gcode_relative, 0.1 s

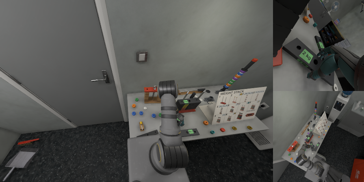R 296 -239 25, -9 0 -100, -79 -61 7, 61, tips 13 2 105, 18 77 106, 4 75 105. Base. Camera 18 149 790, 66 -8 -75, -12 -99 0

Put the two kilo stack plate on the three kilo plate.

G91 G1 X0.0 Y0.0 Z0.0 A0.0 B0.0 C0.0 S55.3
